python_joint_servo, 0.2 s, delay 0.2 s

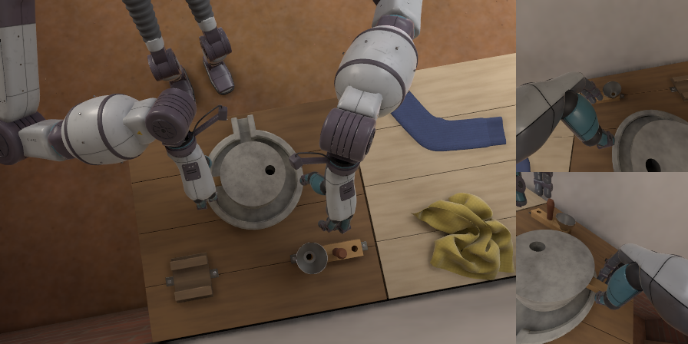R joints 68 34 -52 126 22 -107 70, 629 -82 901, -2 1 -100, 98 -21 -2, 20, tips 20 36 153, 31 77 155, 5 77 155. L joints 80 41 -50 104 51 -84 58, 772 141 949, -14 -24 -96, -98 -8 17, 89, tips 21 -6 153, 29 -114 155, 6 -117 154. Torso joints 446. Camera 784 -5 1881, -13 5 -99, 38 92 0
right.servo_j([1.178, 0.595, -0.905, 2.207, 0.382, -1.861, 1.221])
right.gripper.move(0.020)
right.move_thumb(0.020, 0.036, 0.153)
right.move_index(0.031, 0.077, 0.155)
right.move_middle(0.005, 0.077, 0.155)
left.servo_j([1.404, 0.719, -0.868, 1.823, 0.890, -1.460, 1.014])
left.gripper.move(0.089)
left.move_thumb(0.021, -0.006, 0.153)
left.move_index(0.029, -0.114, 0.155)
left.move_middle(0.006, -0.117, 0.154)
torso.move(0.446)

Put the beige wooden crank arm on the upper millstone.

right.servo_j([1.206, 0.632, -0.836, 2.242, 0.486, -1.881, 1.196])
right.gripper.move(0.040)
right.move_thumb(0.021, 0.026, 0.153)
right.move_index(0.030, 0.089, 0.154)
right.move_middle(0.006, 0.089, 0.154)
left.servo_j([1.506, 0.628, -1.012, 1.732, 0.720, -1.498, 0.836])
left.gripper.move(0.060)
left.move_thumb(0.021, -0.018, 0.153)
left.move_index(0.029, -0.097, 0.155)
left.move_middle(0.006, -0.099, 0.154)
